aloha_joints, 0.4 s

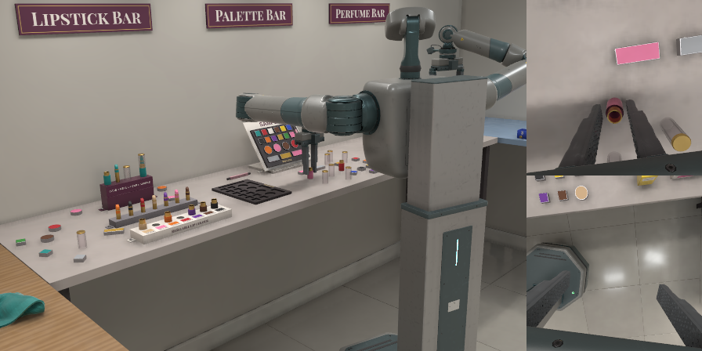R joints 161 80 -131 121 -65 110 -139, 381 -477 307, 0 0 -100, 0 -100 0, 128. L joints 89 20 -98 96 -91 82 91, 598 42 34, -1 0 -100, 26 -97 0, 36. Torso joints 686. Base. Camera -1314 1193 622, 87 -42 -26, -45 -89 -3
[1.559, 0.355, -1.707, 1.677, -1.596, 1.434, 1.587, 0.28, 2.818, 1.392, -2.284, 2.104, -1.135, 1.920, -2.426, 1.00, 0.686, 0.000, 0.000, 0.000]

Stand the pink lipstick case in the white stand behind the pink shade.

[1.557, 0.358, -1.709, 1.685, -1.606, 1.428, 1.594, 0.00, 2.818, 1.392, -2.284, 2.105, -1.135, 1.919, -2.426, 1.00, 0.686, 0.000, 0.000, 0.000]
